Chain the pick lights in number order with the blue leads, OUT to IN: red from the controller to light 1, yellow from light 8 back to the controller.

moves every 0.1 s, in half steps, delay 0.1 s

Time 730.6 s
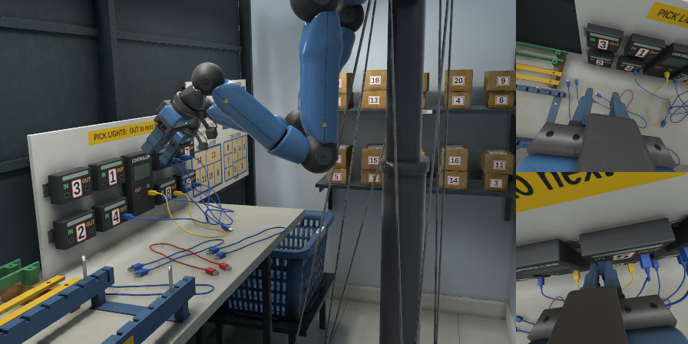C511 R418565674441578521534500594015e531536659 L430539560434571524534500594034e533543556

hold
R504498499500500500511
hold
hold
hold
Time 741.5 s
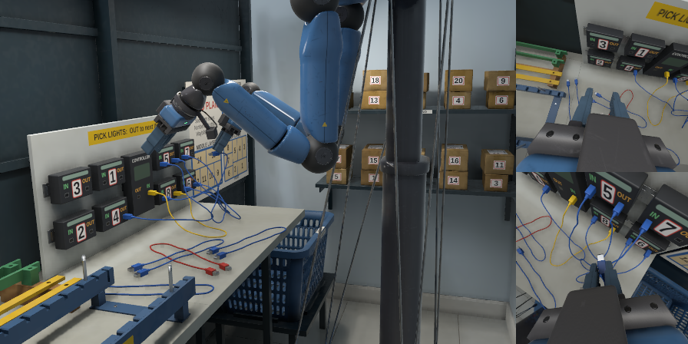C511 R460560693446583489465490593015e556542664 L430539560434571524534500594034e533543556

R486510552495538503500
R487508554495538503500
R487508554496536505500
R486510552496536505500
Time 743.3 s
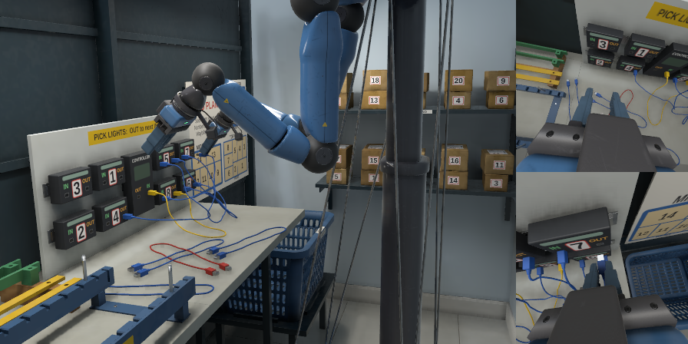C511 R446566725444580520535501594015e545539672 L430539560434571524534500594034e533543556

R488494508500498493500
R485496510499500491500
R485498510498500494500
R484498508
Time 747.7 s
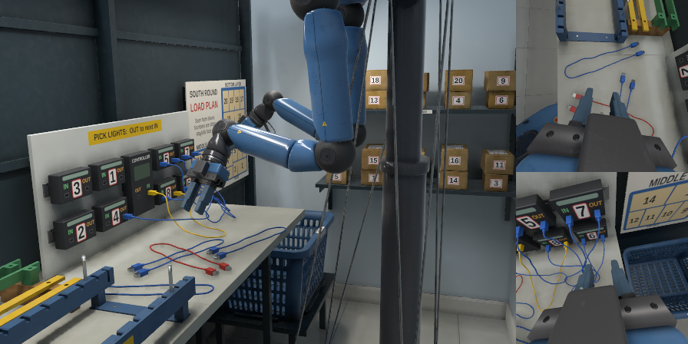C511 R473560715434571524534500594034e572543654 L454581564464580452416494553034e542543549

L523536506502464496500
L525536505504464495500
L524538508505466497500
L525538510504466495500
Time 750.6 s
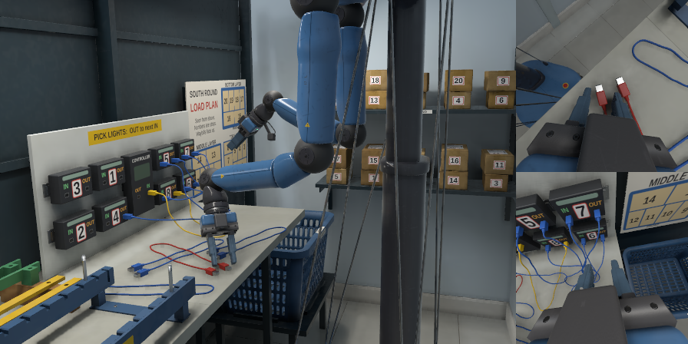C511 R473560715434571524534500594034e572543654 L473617565514585449403500474040e531543557

hold
hold
hold
hold
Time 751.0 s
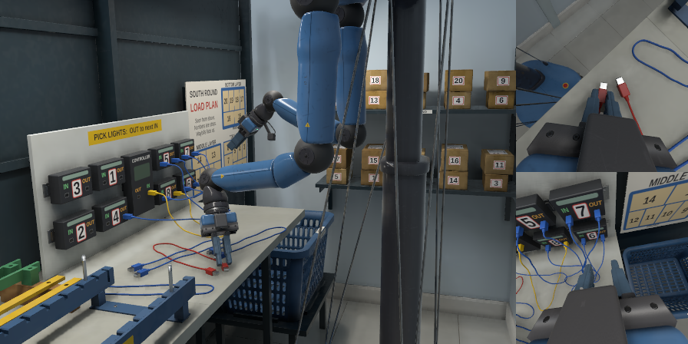C511 R473560715434571524534500594034e572543654 L473617565514585449403500474015e531543557

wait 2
L493468512500504500500
L483436525500512500500
L472432530500522500500
L464442528500532500500
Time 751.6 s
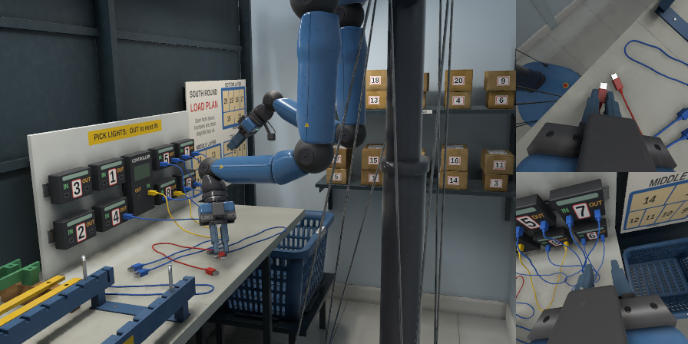C511 R473560715434571524534500594034e572543654 L469606569509585448401500483015e530543557

L461452525500536500500
L460458523500538500500
L460460523498538501500
L461462525498536501500
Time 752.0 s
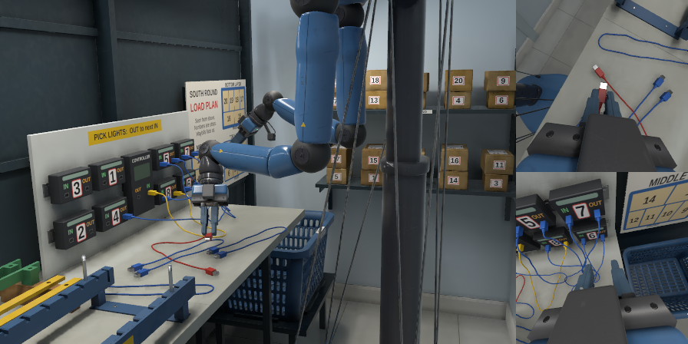C511 R473560715434571524534500594034e572543654 L461597574495585447400500509015e529543558

L463464524500536500500
L463464524500538500500
L461464525500538500500
L463466527500536500500
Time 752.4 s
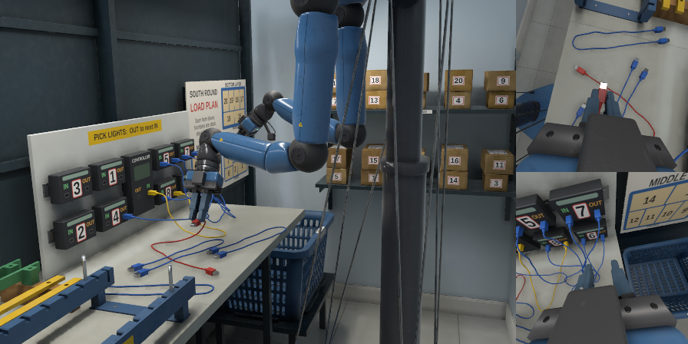C511 R473560715434571524534500594034e572543654 L453589580480585450407500536015e528543559

L464468528500536500500
L466472532500536500500
L467476533500536500500
L466480536500536500500
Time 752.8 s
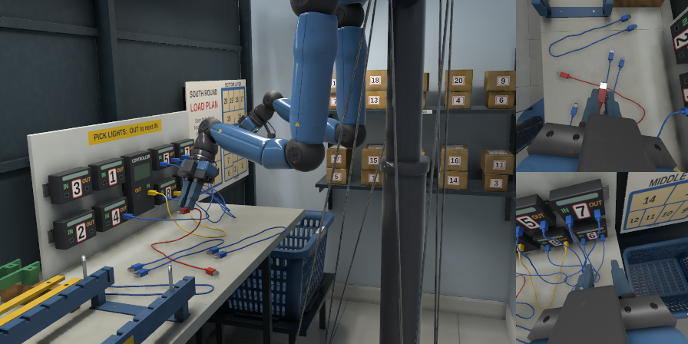C511 R473560715434571524534500594034e572543654 L445583586468585458420500561015e526543561

L467482538501538502500
L468486540501538502500
L471492543500536500500
L472496545500536500500
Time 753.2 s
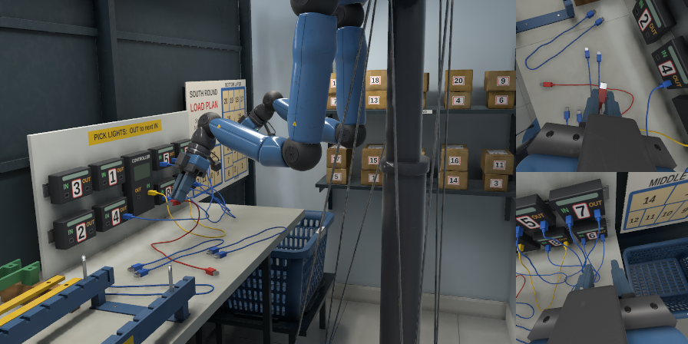C511 R473560715434571524534500594034e572543654 L437579596456585470444500583015e523543563

L473498546500538500500
L474500548500538500500
L477504549501536502500
L478508550503536501500
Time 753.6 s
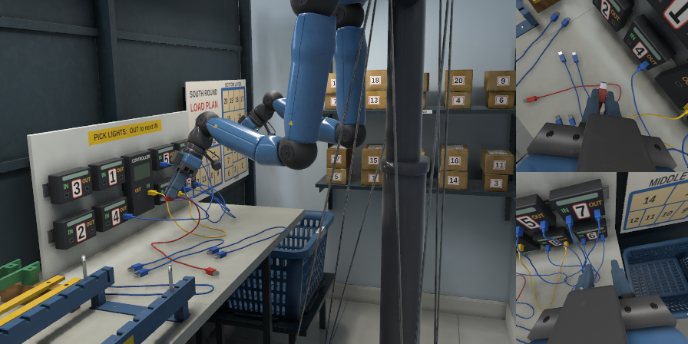C511 R473560715434571524534500594034e572543654 L431579607449584483469500595015e521542565

L477510553502538499500
L479512552500536500500
L479514552500536500500
L480514554500538500500
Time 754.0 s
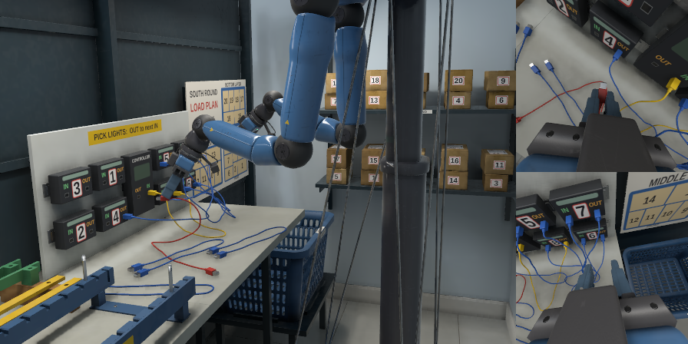C511 R473560715434571524534500594034e572543654 L427582617447585496493500600015e519542567

L480512554500538500500
L478512555501536502500
L469512556503534501500
L463512553502530499500
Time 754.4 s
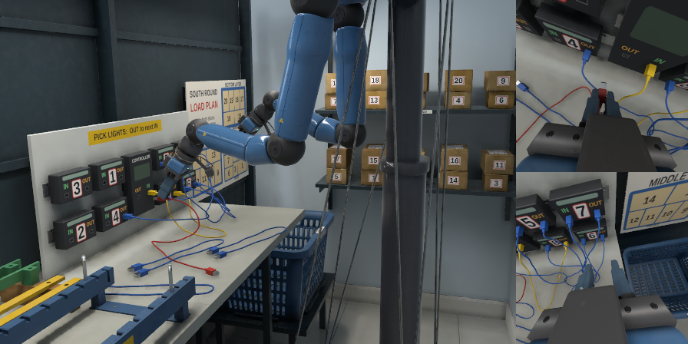C511 R473560715434571524534500594034e572543654 L421585631448584514525500597015e513540572

L463506538500520500500
L469502522500510500500
L480500510
L489498505
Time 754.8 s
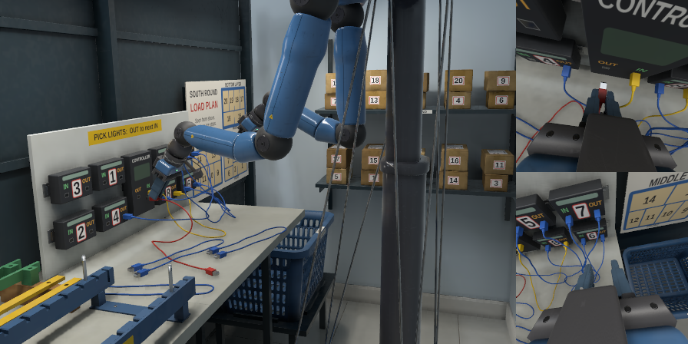C511 R473560715434571524534500594034e572543654 L414586637450585519534500594015e507538576

hold
hold
hold
hold
hold
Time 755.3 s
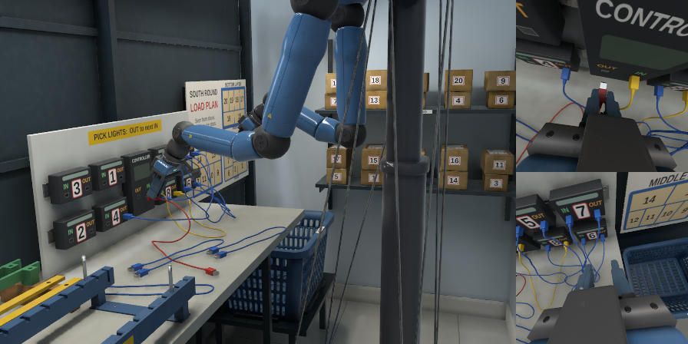C511 R473560715434571524534500594034e572543654 L414586637450584519534500594015e506537577

L491498501499500498500
L485496503498500497500
L482496505
L482500505499500498500
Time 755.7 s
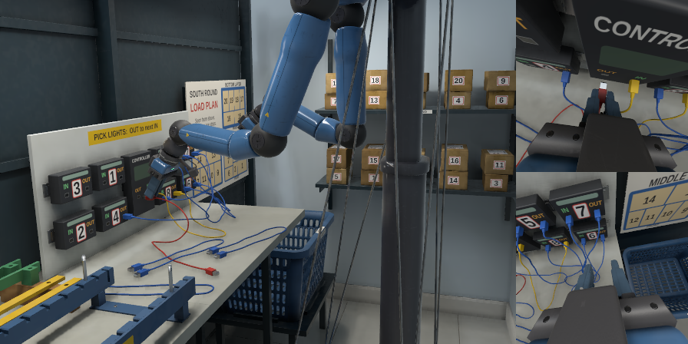C511 R473560715434571524534500594034e572543654 L411586638451585518534500594015e504536578

L483498506
L484500505
L484500505
L484500505501500502500
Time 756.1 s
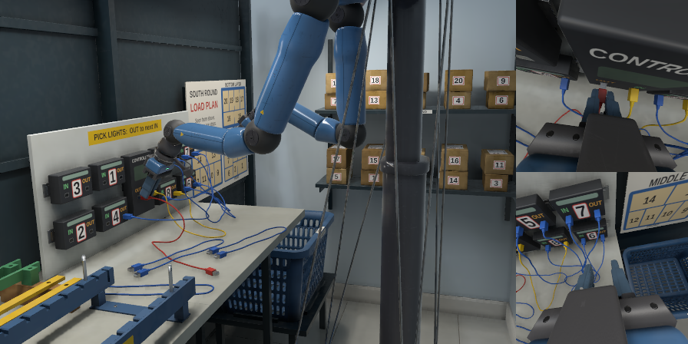C511 R473560715434571524534500594034e572543654 L407586639452586518534500594015e499534581

L478500507501500504500
L472502509501500504500
L474502507
R494502502500500500500
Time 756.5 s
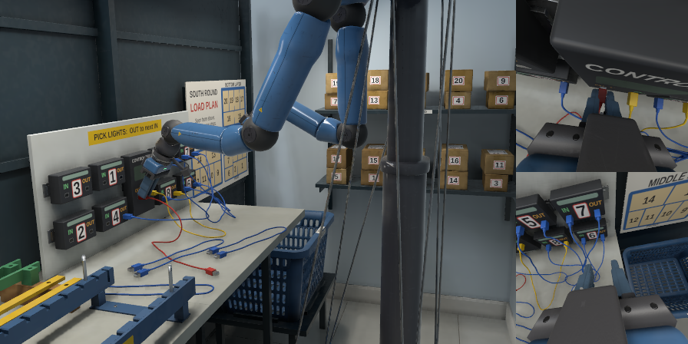C511 R474559714434571524534500594034e572543654 L406586640451586518535500594015e497532582

L480502506
hold
L484502505
L492500503
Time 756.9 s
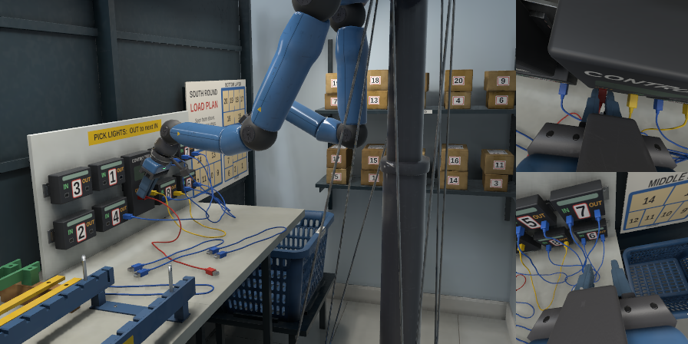C511 R474559715433571524534500594034e572543654 L405586640451586517535500594015e497532582

L500498500500500500500
L503498498
hold
L502498499500500500500
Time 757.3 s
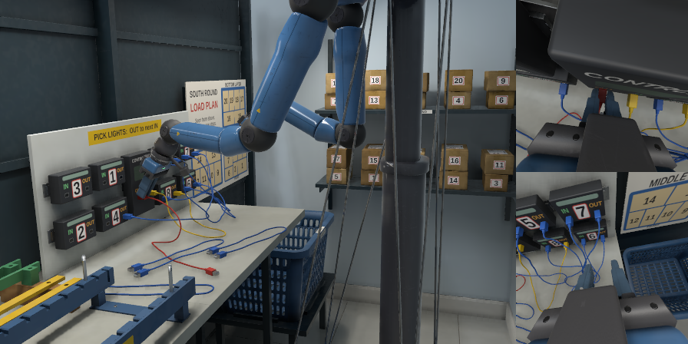C511 R473560715434571524534500594034e572543654 L405586640452586517535500594015e498533582

hold
L502498499500500500511
hold
hold
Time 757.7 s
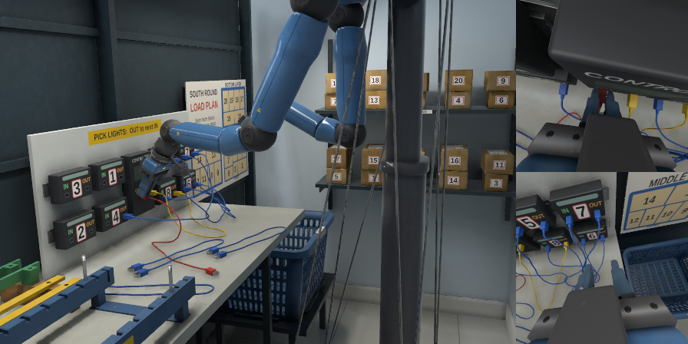C511 R473560715434571524534500594034e572543654 L405586640452586517535500594015e497533582

hold
hold
hold
L502498499500500500508
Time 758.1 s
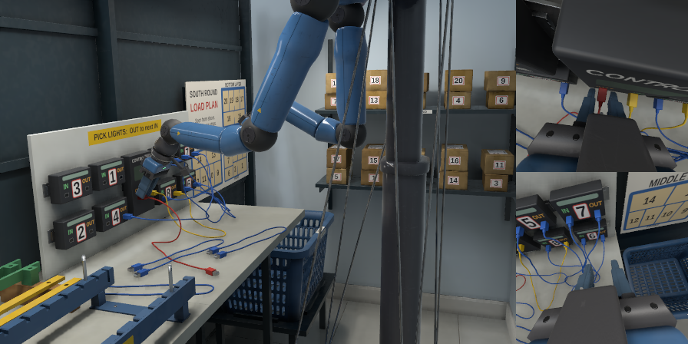C511 R473560715434571524534500594034e572543654 L406586640452586517535500594026e498533581

L515480490500498500500
L532456479500494500500
L531454456499484503500
L521468434499472506500
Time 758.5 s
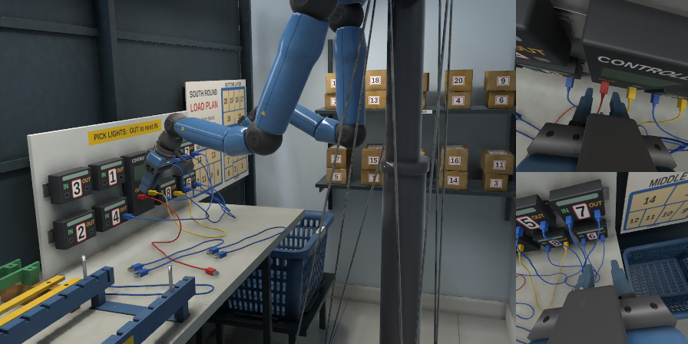C511 R473560715434571524534500594034e572543654 L410580636451586516531500595034e501535579

L513488425499464506500
L507506426498464504500
L504522428498464504500
L503532431499464506500
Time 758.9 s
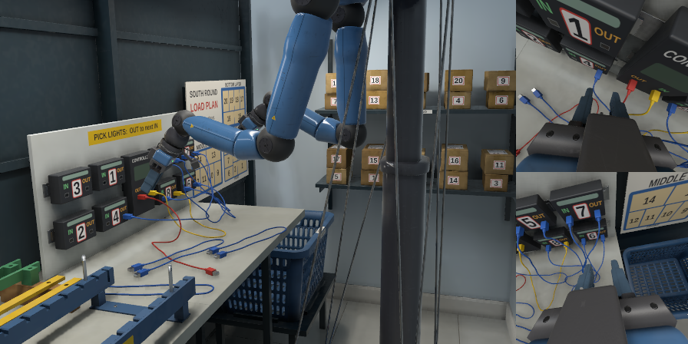C511 R473560715434571524534500594034e572543654 L412579618445584499502502600034e509539572

L507538434499464506500
L508540435499464506500
L507538434499464506500
L507540434498464504500
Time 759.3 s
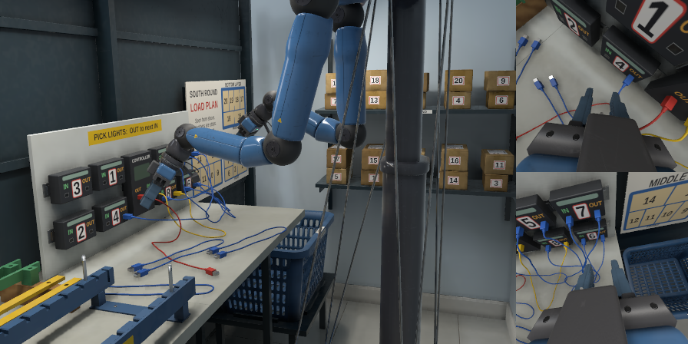C511 R473560715434571524534500594034e572543654 L414588603444581483475502597034e513541569

L506540436499464506500
L506540436499464506500
L508540435498464504500
L510540434498464504500
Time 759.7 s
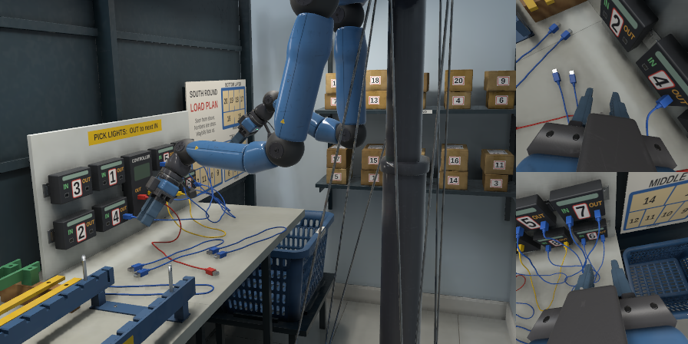C511 R473560715434571524534500594034e572543654 L415597589448579467449502586034e513541567

L510540434499466506500
L510538439499466506500
L508532450498472504500
L505522463499480503500
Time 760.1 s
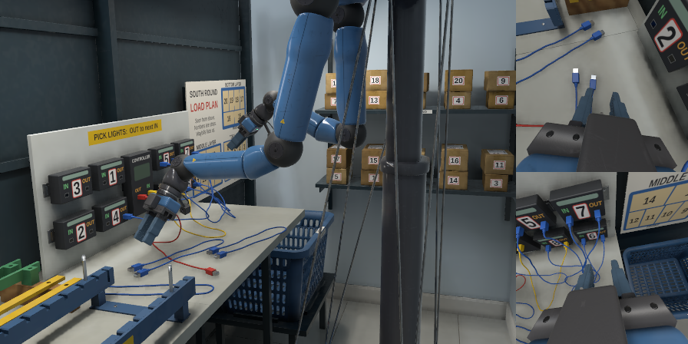C511 R473560715434571524534500594034e572543654 L417605577454577456431501572034e513541566

L502514477501488502500
L501506487500494500500
L501502494498496501500
L502500499
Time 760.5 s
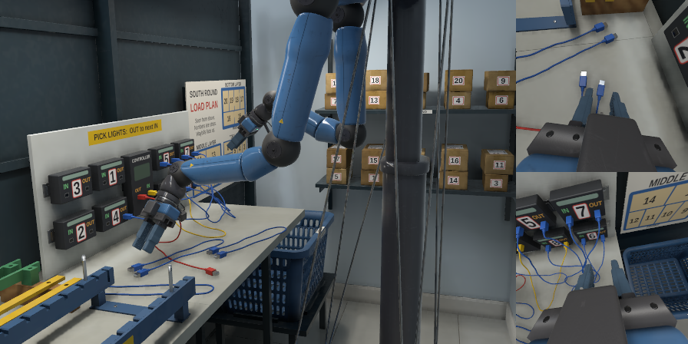C511 R473560715434571524534500594034e572543654 L417607572458576451424500566034e511540566

hold
hold
hold
L493522490
L486544483
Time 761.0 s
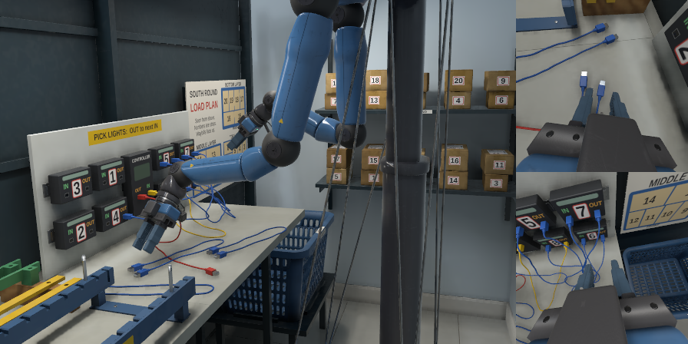C511 R473560715434571524534500594034e572543654 L417609571457576451424500566034e510540566

L486542483
L490530488
hold
L499502498
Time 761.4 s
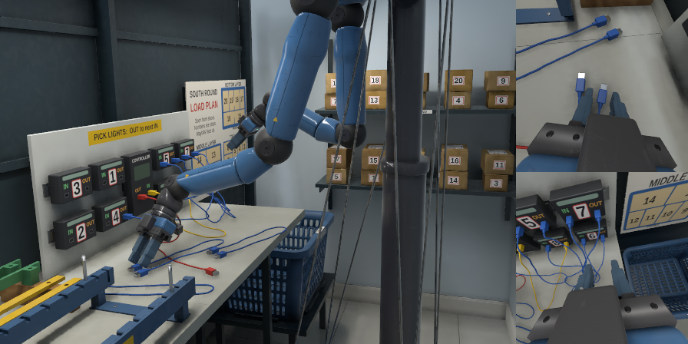C511 R473560715434571524534500594034e572543654 L415616569458576451424500566034e506539567

hold
L500500500502500499466
hold
L500500500
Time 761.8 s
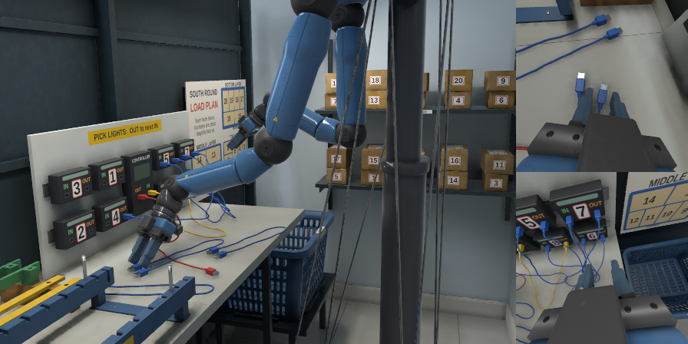C511 R473560715434571524534500594034e572543654 L415616569458577452424500566034e506539567

hold
hold
hold
hold
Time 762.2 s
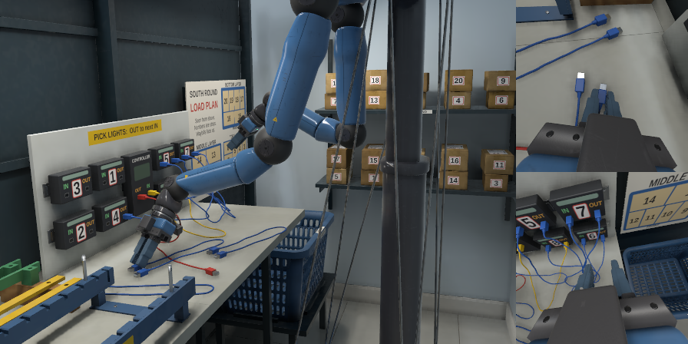C511 R473560715434571524534500594034e572543654 L415617569458577452424500566015e506539567

hold
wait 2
L504466507498502501500
L508434512498508501500
L504420507500518500500
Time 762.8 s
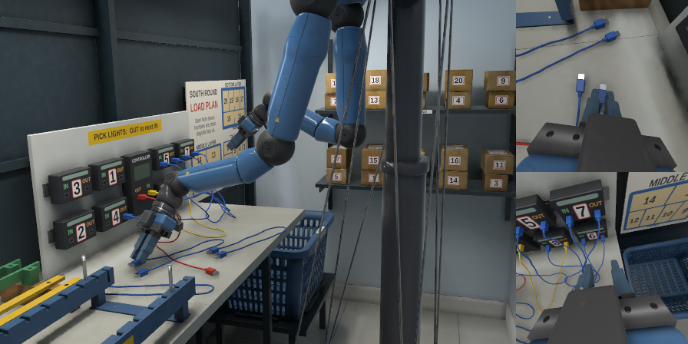C511 R473560715434571524534500594034e572543654 L415611570457576452426500567015e508540567

L497418499500528500500
L491422497500534500500
L487428494500534500500
L486432493500534500500
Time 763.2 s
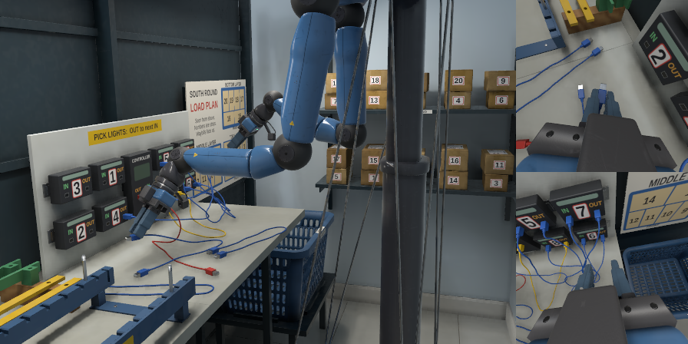C511 R474560715434571524534500594034e572543654 L414594570448577463442499581015e518542562

L486434493500536500500
L483438492498536501500
L479444490498534501500
L472458487500534500500
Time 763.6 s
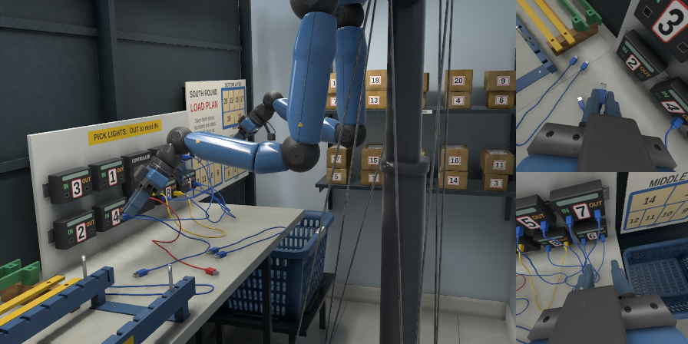C511 R473560715434571524534500594034e572543654 L410580568439576478466500594015e522543559

L463472483500534500500
L455492479500534500500
L451512477500536500500
L459534481500536500500
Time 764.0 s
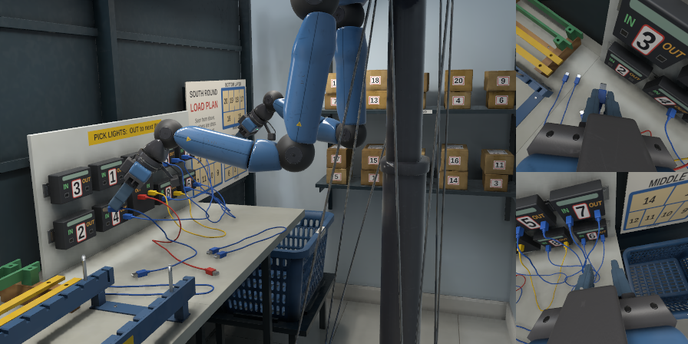C511 R473560715434571524534500594034e572543654 L401577563436577497495500600015e517542557

L469546485500534500500
L478556488498534501500
L480560491498534501500
L473558496500532500500
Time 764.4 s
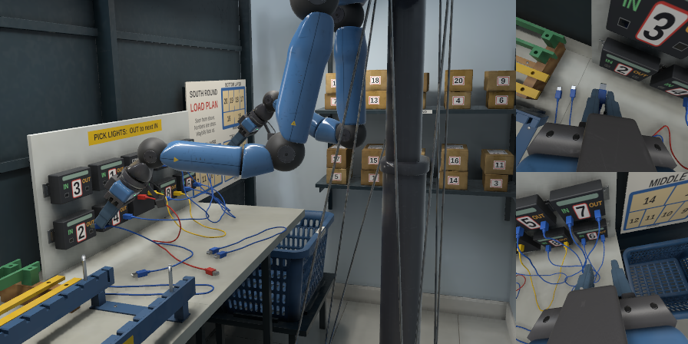C511 R473560715434571524534500594034e572543654 L395589561437577514521500598015e511541555

L464550500500528500500
L466532506500516500500
L472512509500506500500
L481502508
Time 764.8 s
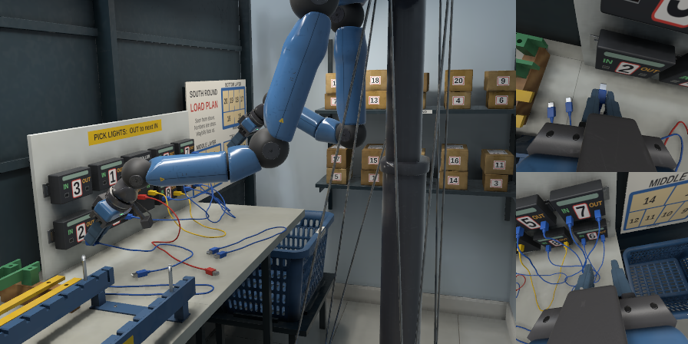C511 R473560715434571524534500594034e572543654 L387596562439576522534500594015e502538554

L492498505
L497498502
hold
hold
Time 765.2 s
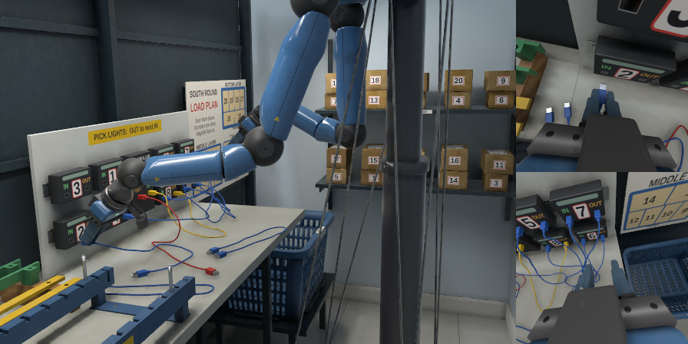C511 R473560715434571524534500594034e572543654 L386596562439576522534500594015e500538554

hold
hold
L494496502499500498500
L486496504498502497500
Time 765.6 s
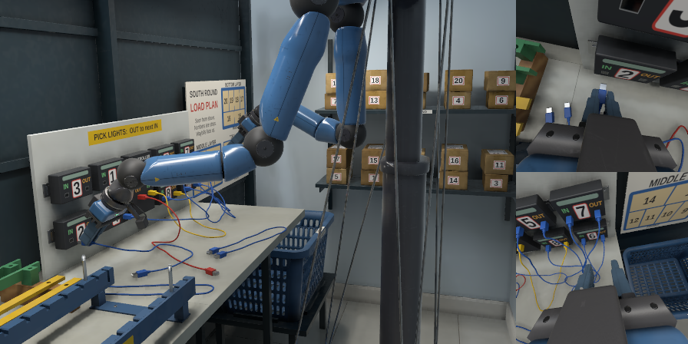C511 R473560715434571524534500594034e572543654 L385596562440577522534500594015e499537554

L483496504
L483498504499500498500
L484500505
L484498505
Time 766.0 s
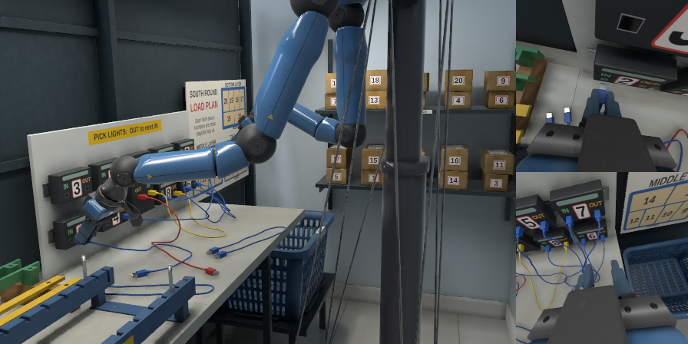C511 R473560715434571524534500594034e572543654 L382596563441578522535500594015e496536554

L484498505
L483500506501500502500
L477500508502500503500
L475502509501500504500
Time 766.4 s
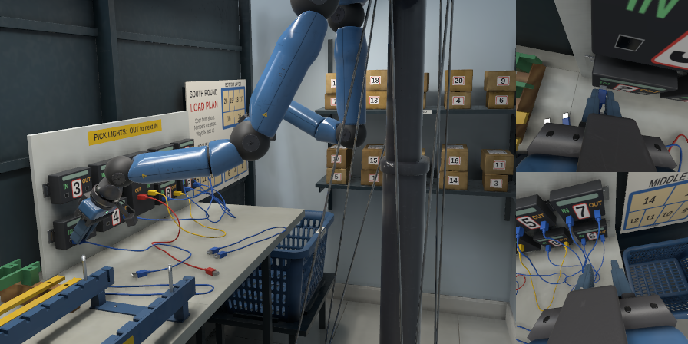C511 R474560715434571524534500594034e572543654 L378596565441577522535499594015e491534554

L478502507
hold
hold
hold
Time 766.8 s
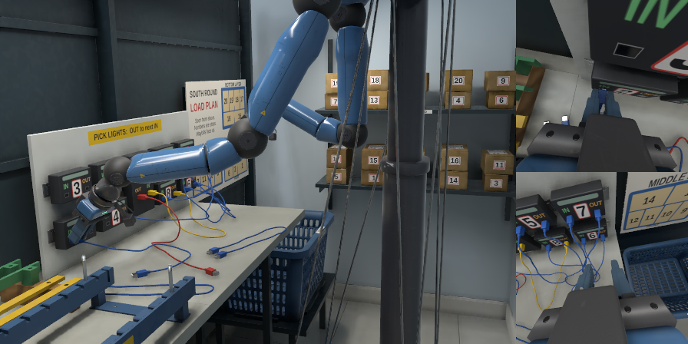C511 R474559714433571524534500594034e572543654 L377596565440577522535500594015e490533555

hold
L496500501500500500500
L505498497499500498500
L506496498
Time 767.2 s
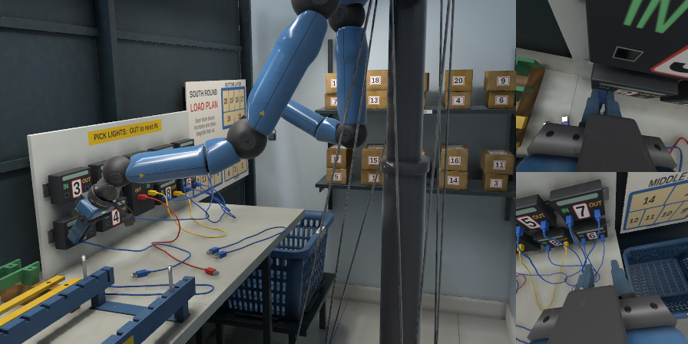C511 R473560715434571524534500594034e572543654 L377596565441578522535500594015e490533555

hold
hold
hold
L491500504501500502500
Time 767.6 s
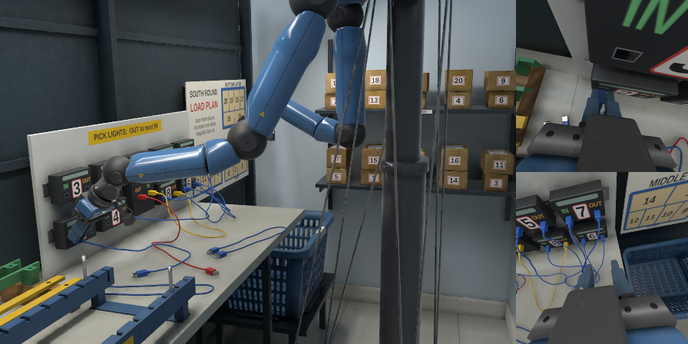C511 R473560715434571524534500594034e572543654 L377596565441578521535500594015e490534555

L479502509503500505500
L478504507
hold
L479502504
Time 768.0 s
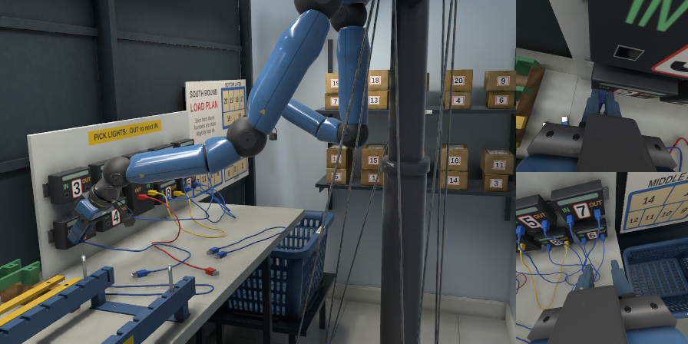C511 R475559714433571524534500594034e573543654 L377596565440577522535500594015e489532555

L480502506501500504500
L482502505501500504500
L491500501499500503500
L502498499499500498500
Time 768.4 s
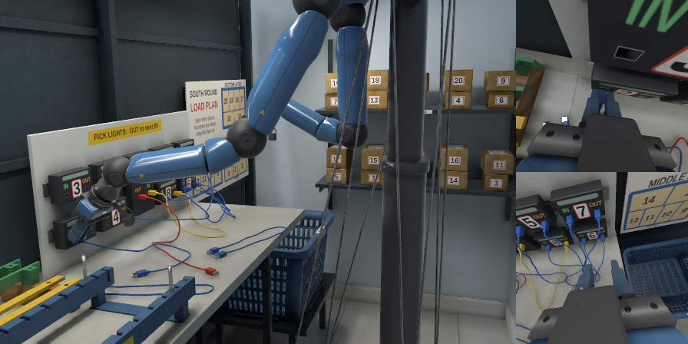C511 R474559715433571524534500594034e572543654 L377596565441577522535500594015e489533555

L503496498
hold
hold
hold
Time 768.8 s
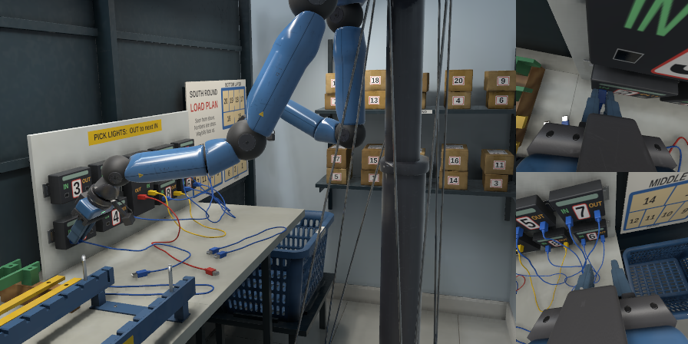C511 R473560715434571524534500594034e572543654 L377596565441578522535500594015e490533555

L503498501500500500511
hold
hold
hold
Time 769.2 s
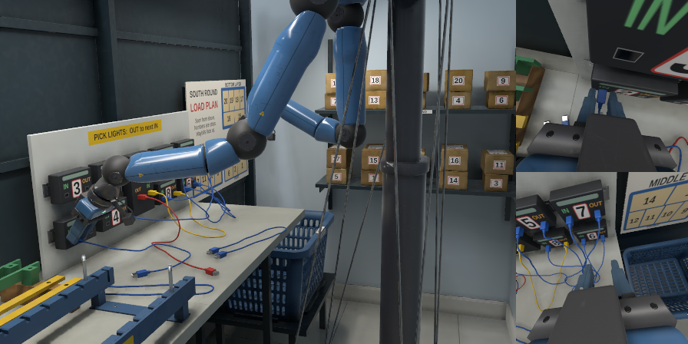C511 R473560715434571524534500594034e572543654 L377596565442578522535500594026e490533555

L503494498500500500508
L522478493500496500500
L545464488500492500500
L557480489500482500500
